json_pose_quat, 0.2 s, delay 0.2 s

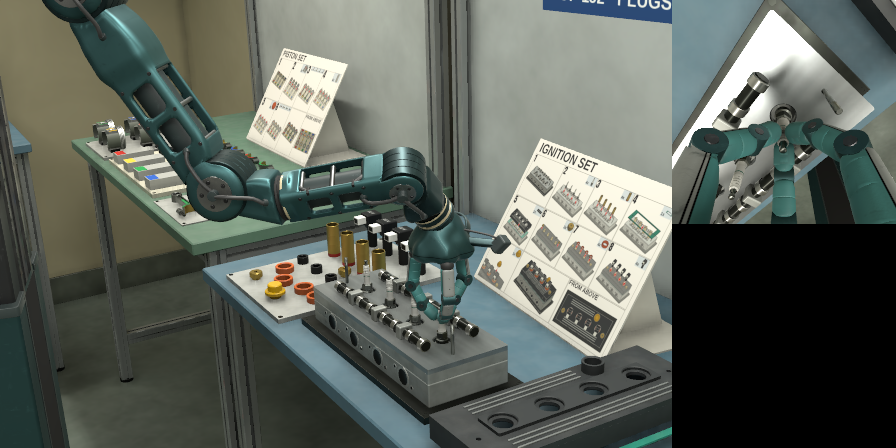R 546 -126 113, -1 0 -100, -89 -45 1, 5, tips 0 -12 150, 9 5 151, -10 6 151. Base. Camera 180 -1392 715, 16 93 -33, 98 -18 -6
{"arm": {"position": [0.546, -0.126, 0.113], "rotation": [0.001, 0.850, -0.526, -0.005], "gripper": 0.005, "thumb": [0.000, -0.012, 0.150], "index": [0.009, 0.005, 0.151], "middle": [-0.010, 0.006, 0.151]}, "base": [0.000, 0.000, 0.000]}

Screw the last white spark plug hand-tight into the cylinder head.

{"arm": {"position": [0.546, -0.125, 0.114], "rotation": [0.001, 0.687, -0.727, -0.001], "gripper": 0.000, "thumb": [0.000, -0.013, 0.150], "index": [0.010, 0.005, 0.151], "middle": [-0.011, 0.006, 0.151]}}
